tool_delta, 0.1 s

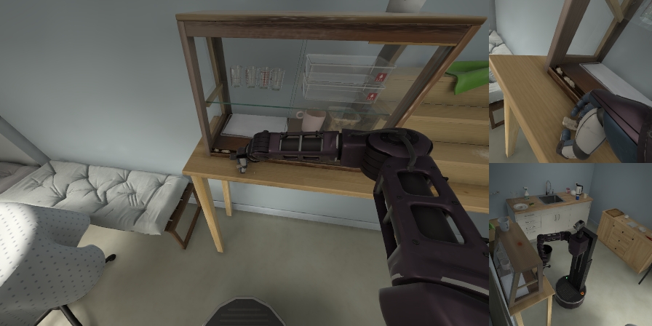R -18 448 426, -21 98 -5, -23 0 97, 15, tips 15 20 90, 14 58 91, 6 36 63, -8 34 56, -18 33 50. Base. Head 0 45. Camera 1450, 0 71 71, 100 0 0

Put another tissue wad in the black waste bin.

R498500503500500500499t500501500i500499500m500500500r499500500l500500499 B500500500
